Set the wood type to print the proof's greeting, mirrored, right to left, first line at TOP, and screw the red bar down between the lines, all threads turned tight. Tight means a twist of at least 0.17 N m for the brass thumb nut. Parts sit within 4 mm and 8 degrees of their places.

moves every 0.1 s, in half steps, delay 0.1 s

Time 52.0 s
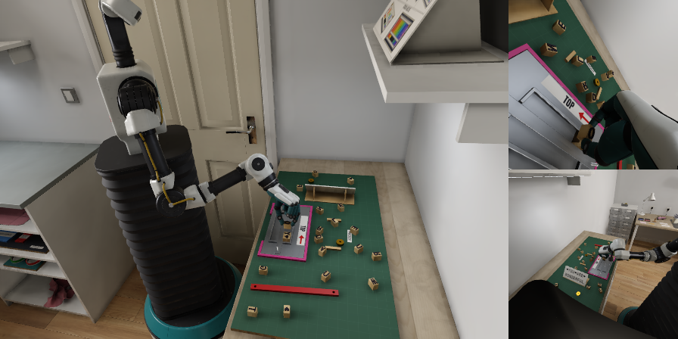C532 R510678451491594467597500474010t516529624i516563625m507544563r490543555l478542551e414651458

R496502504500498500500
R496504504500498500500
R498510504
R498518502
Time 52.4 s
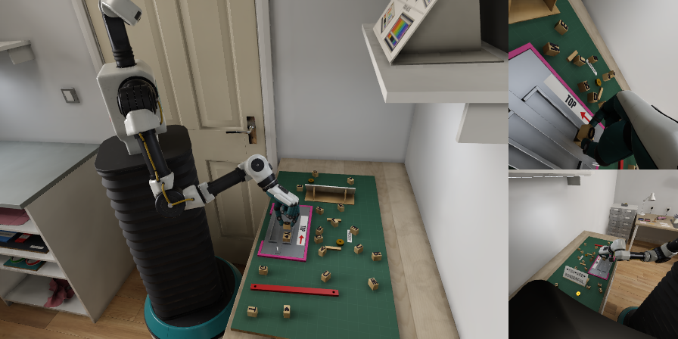C532 R509679452492594467597500476010t516529624i516563625m507544563r490543555l478542551e413652458

R500522502
R498524500
R498518502
R500510500
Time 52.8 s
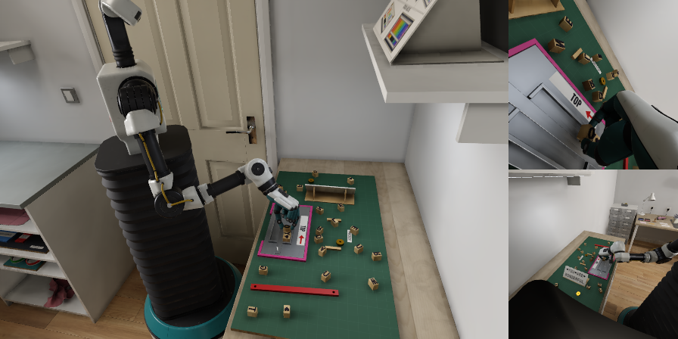C532 R509683452492594467597500476010t516529624i516563625m507544563r490543555l478542551e412652459

R504502500
R506500500
R504500500
R502502500
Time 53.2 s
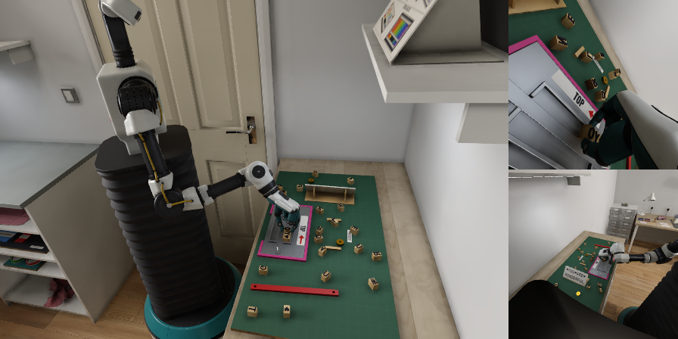C532 R510685451492594467597500476010t516529624i516563625m507544563r490543555l478542551e412652459

R498502498
hold
hold
hold
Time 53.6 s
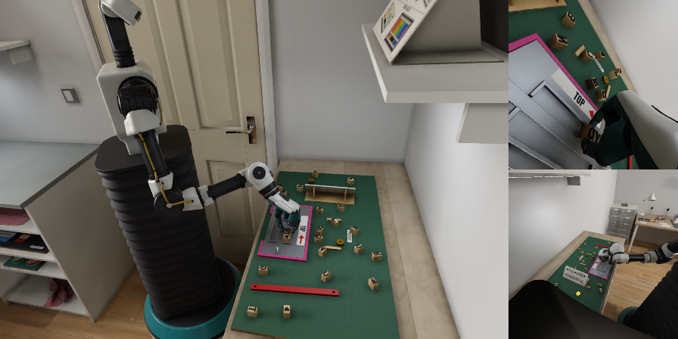C532 R510686451492594467597500476010t516529624i516563625m507544563r490543555l478542551e412652459

Rt501508498i500493498
Rt500503499i500498499
Rt500499500i500501500
Rt500497500i501503500
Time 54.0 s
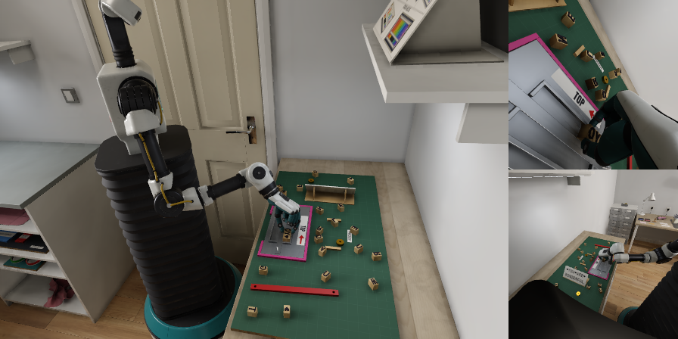C532 R510686451492594467597500476011t516529624i515564625m507544563r490543555l478542551e412652459

Rt500497500
hold
R500496502i500502500m500499503r500498502l500499502
R500490502t500499500i499502500m500500506r500499503l501498503
R500482500r500498507l501498506
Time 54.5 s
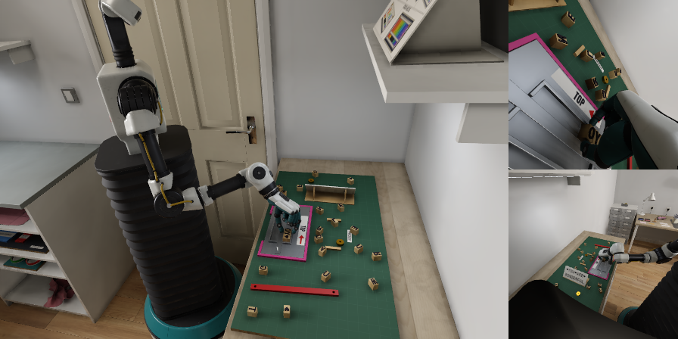C532 R510686451492594467597500476015t515526624i516567625m507544564r490543556l478542551e412652459

R500472500500498500500i499501500m499500506r500500505l500499503
R502468494500496500500m499500505r500499503
R512470473500484500500t500499501i500501501m500499504r500500502l500500502
R525478446500468500500m500500502r500500502
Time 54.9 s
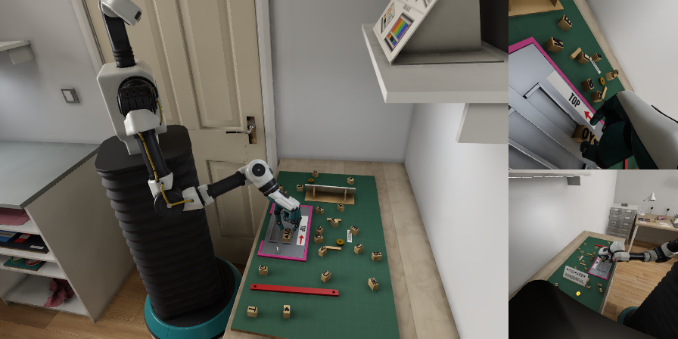C532 R510682450492594467597500477016t515525624i515569625m506544571r490541562l478540556e413651457

R539488415500450500500m500500502r500500502
R546494397500438500500r500500502l500500502
R547498389500434500500
R548496393500434500500
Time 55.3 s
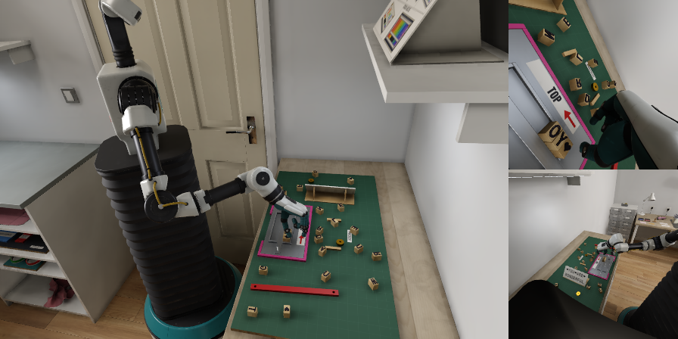C532 R517680436501594466600501505018t515524625i515570626m506543574r490541564l478540558e414638434

R544494403502442500500r500499501l501499501
R539492415500450498500
R535494426500456498500
R530496434500462498500
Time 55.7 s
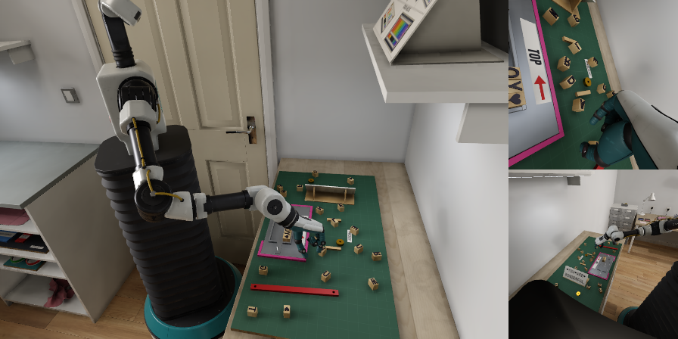C532 R526680417514594469590501544018t515524625i515570626m506543574r490540566l479539560e419620418

R527496442500466500500
R517496457500474500500
R509496479500482500500
R502496496
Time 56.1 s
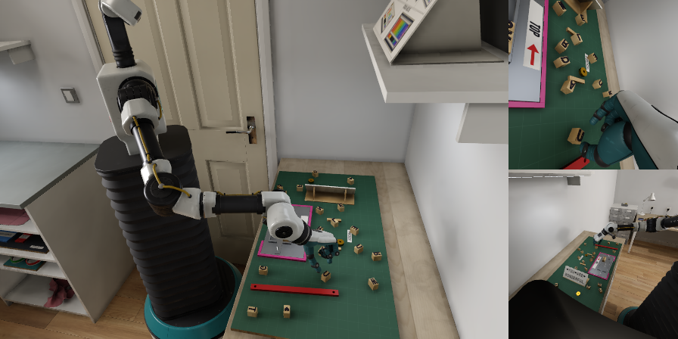C532 R532680405521594473578500563018t515524625i515570626m506543574r490540566l479539560e428616419

hold
hold
hold
hold
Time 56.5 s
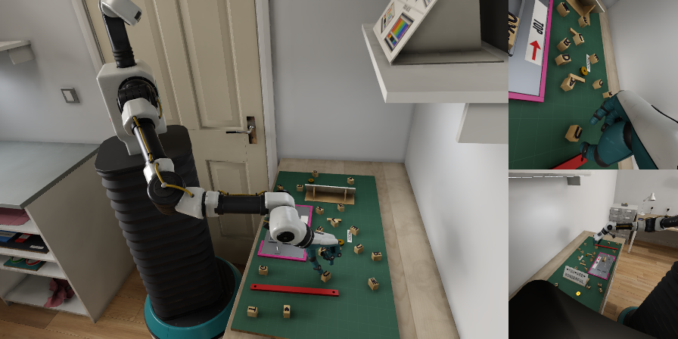C532 R532680404522594474576500566018t515524625i515570626m506543574r490540566l479539560e429616420

hold
hold
hold
R496494504
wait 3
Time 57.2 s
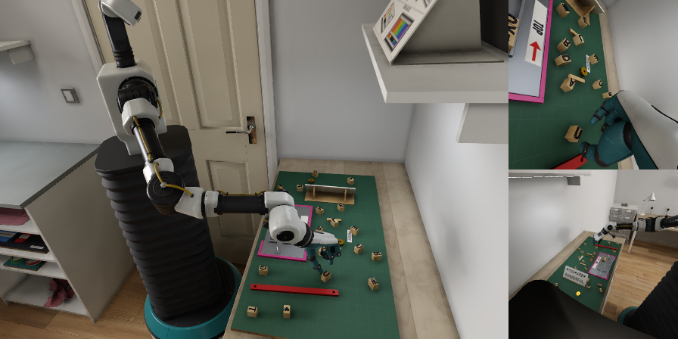C532 R532679404522594474576500565018t515524625i515570626m506543574r490540566l479539560e429616419

R498506500
R500516500
R500526502
R500530502
R498530502
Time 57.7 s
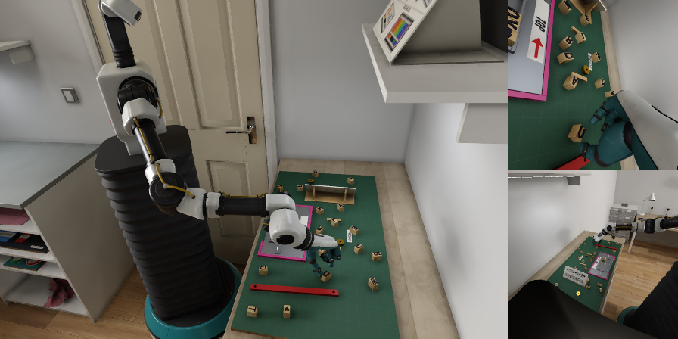C532 R532682404522594474576500565018t515524625i515570626m506543574r490540566l479539560e430618421

R498524502
hold
R498502504
hold
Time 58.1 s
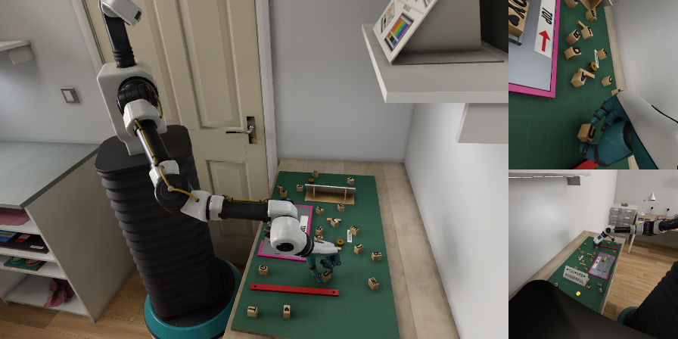C532 R532688404522594474576500566018t515524625i515570626m506543574r490540566l479539560e432621424

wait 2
Rt500507500i500493500
hold
Rt500504499i500496499
Rt500506498i500494498m500500499l500501499
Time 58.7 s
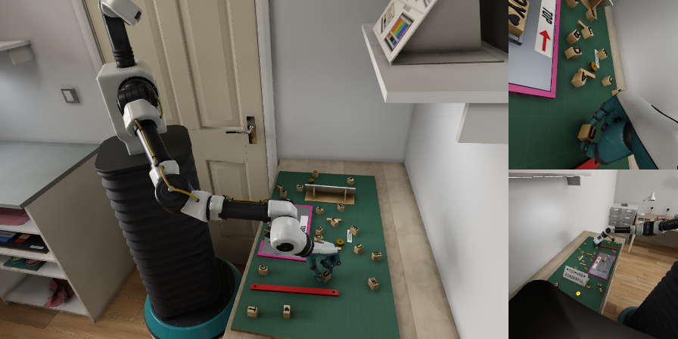C532 R532688404522594474576500566011t515528625i515566626m506543574r490540566l479539560e432621424

Rt500510497i501490497m500500497r500500497l500500497
Rt501512497i502488497l501500497
Rt501512497i502488497m500500497r500500497l501500497
Rm500500497r500500497l501501497
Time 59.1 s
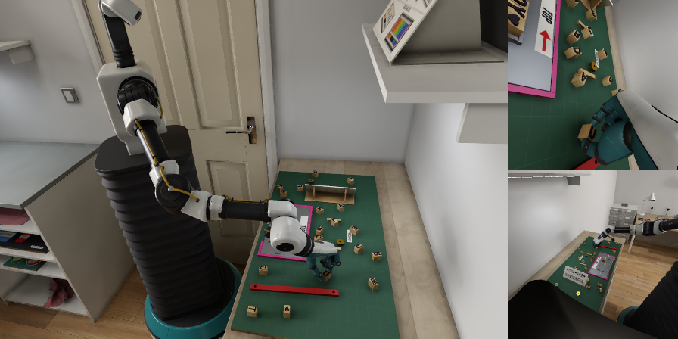C532 R532688404522594474576500566009t515529624i515564625m506544572r490540564l479539558e432621424

Rm500500497r500500497
Rm500500497r500500497l500500498
Rm500500497r500500497l500500498
hold
R498488502m500500497r500501498l500501498
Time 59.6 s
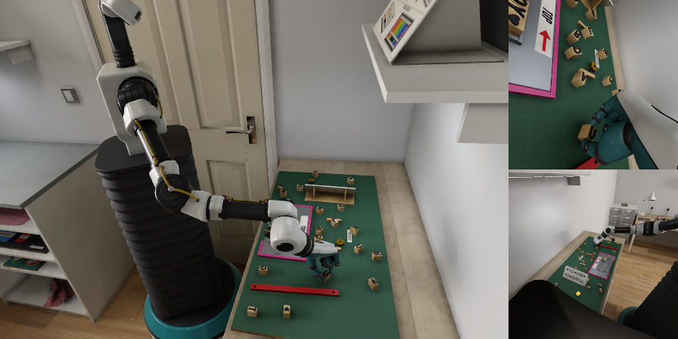C532 R532688404522594474576500566009t515530624i516564625m507544568r491540560l479540554e432621424

R498478502
R496464502m500500497r499501498
R494454506500502498500
R489456519500510500500m500501498r499501499l500501499
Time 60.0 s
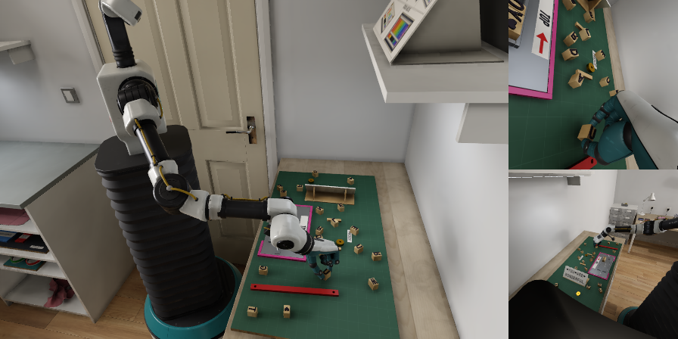C532 R532685404522594474576500565009t515530624i515564625m507544565r490541557l479541552e431620423

R481470541500522500500
R474482564500532500500
R471490576502540500500t502512497r500502499
R469494582502544500500
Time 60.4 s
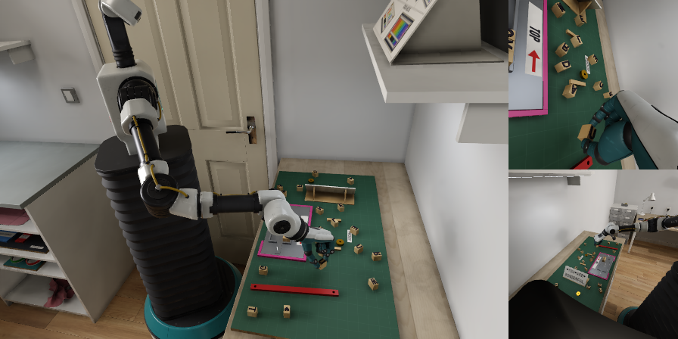C532 R529679410519594471583501556010t515530624i515564625m507545563r490542556l478541551e423617417

R469496582502546500500
R465496590500550498500
R458496603500560498500
R453496617500568498500
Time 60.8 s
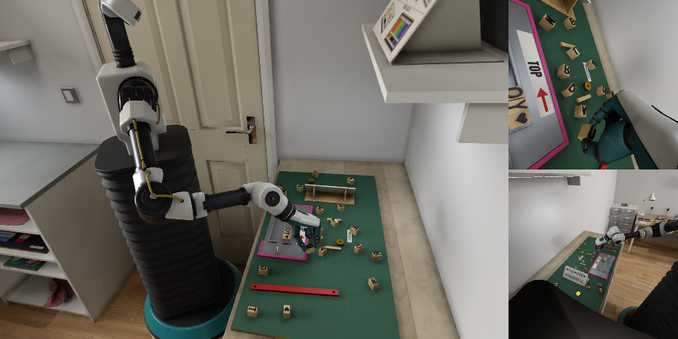C532 R523679425510594468596500529010t516530624i515564625m507545563r490543556l478542551e416626422

R451496623500572500500
R455494617500566500500
R466496592498552502500
R476496562498536502500
